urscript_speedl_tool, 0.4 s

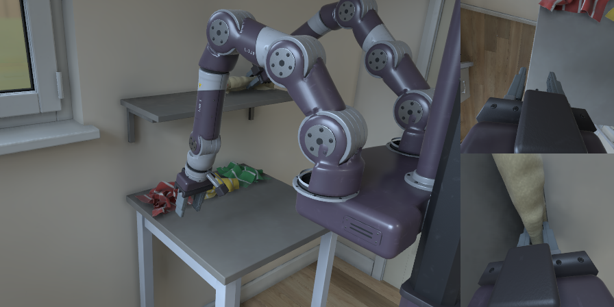R 82 255 1455, -50 62 60, -40 -79 48, 24. L -92 523 953, -20 95 23, 76 0 65, 45. Base. Camera 1407, 2 35 94, 100 -5 0

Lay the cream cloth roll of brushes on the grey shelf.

speedl(in_tool([-0.001, 0.000, 0.001, 0.00, 0.00, 0.00]), a=5) # right
rq_move(195) # right
speedl(in_tool([0.000, 0.000, 0.000, 0.00, 0.00, 0.00]), a=5) # left
rq_move(133) # left
set_base([0.000, 0.000, 0.000])
